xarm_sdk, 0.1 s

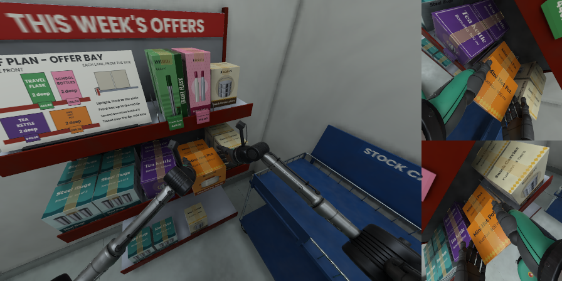R 527 9 997, -2 93 -37, 77 -23 -60, 29, tips 55 104 74, 27 143 97, 4 153 102, -18 145 97, -40 123 85. L 508 33 994, 67 -66 -34, -36 -69 63, 31, tips 55 -104 74, 27 -145 94, 4 -154 99, -18 -146 96, -40 -123 84. Base. Head 0 36. Camera 101 0 1428, 79 0 -61, 0 -100 0
right.set_servo_cartesian([527.0, 8.7, 996.9, -121.8, -45.0, 24.9])
right.set_gripper_position(260)
right.move_thumb(55.0, 103.8, 74.2)
right.move_index(27.3, 143.1, 96.9)
right.move_middle(4.4, 153.3, 101.7)
right.move_ring(-17.7, 145.3, 96.9)
right.move_little(-39.8, 122.9, 85.0)
left.set_servo_cartesian([508.3, 32.6, 993.9, 118.3, -44.6, 24.6])
left.set_gripper_position(273)
left.move_thumb(55.5, -104.0, 74.4)
left.move_index(26.9, -145.3, 94.5)
left.move_middle(4.1, -154.4, 99.3)
left.move_ring(-17.9, -146.1, 96.0)
left.move_little(-40.1, -123.5, 84.3)
base.move(0.0, 0.0, 0.0)
head.move(0.1, 35.9)

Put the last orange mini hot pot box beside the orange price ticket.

right.set_servo_cartesian([544.8, 30.9, 998.1, -118.9, -45.5, 24.2])
right.set_gripper_position(129)
right.move_thumb(55.8, 103.8, 74.2)
right.move_index(27.3, 138.1, 101.9)
right.move_middle(4.5, 149.6, 105.6)
right.move_ring(-17.8, 141.3, 101.9)
right.move_little(-37.1, 116.0, 91.9)
left.set_servo_cartesian([533.2, 35.2, 996.1, 115.2, -44.7, 25.1])
left.set_gripper_position(136)
left.move_thumb(55.0, -104.2, 74.3)
left.move_index(26.0, -132.8, 107.9)
left.move_middle(4.1, -150.6, 104.5)
left.move_ring(-16.9, -140.1, 103.0)
left.move_little(-38.9, -119.2, 88.4)
base.move(0.1, 0.0, 0.0)
